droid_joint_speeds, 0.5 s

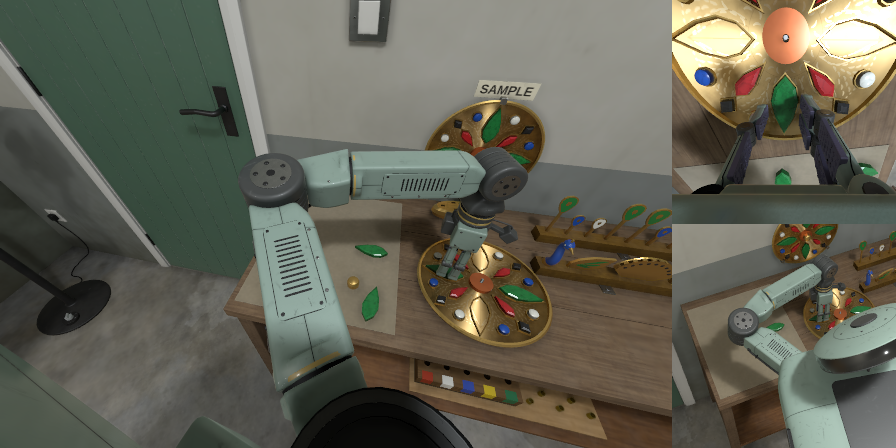R joints -50 101 85 113 78 90 24, 670 -62 825, 0 0 -100, -100 -4 0, 40. Torso joints 574. Base. Camera 231 33 1307, 65 29 -70, 41 -91 0

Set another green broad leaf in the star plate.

[-0.39, -0.02, -0.05, 0.04, -0.01, 0.04, 0.28, 0.61, 0.000, 0.000, 0.000, 0.000]
